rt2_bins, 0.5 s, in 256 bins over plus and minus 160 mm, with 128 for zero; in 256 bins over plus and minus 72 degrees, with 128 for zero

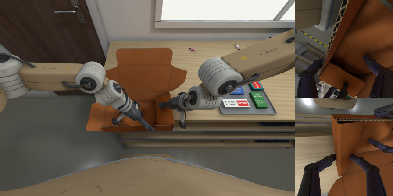R 352 -93 886, 34 27 -90, -2 96 27, 33, tips 0 -27 145, 0 23 145. L 297 2 857, -7 -51 -86, 81 47 -34, 93, tips 0 58 145, 0 -51 146. Base. Head 0 58. Camera 87 -2 1400, 52 0 -85, 0 -100 0

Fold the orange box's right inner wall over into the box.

0 130 127 107 103 116 127 196 128 128 128 128 127 128 128 129 128 128 128 128 98 128 128 128 128 128 128 128 128 128 128 128
